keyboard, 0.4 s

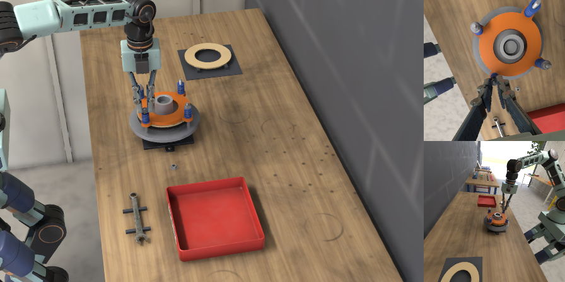R -185 1086 1498, -1 100 1, 99 1 14, 13. Base. Camera 1231, 0 63 78, 100 1 0

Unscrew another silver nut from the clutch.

> q49 l1 z10
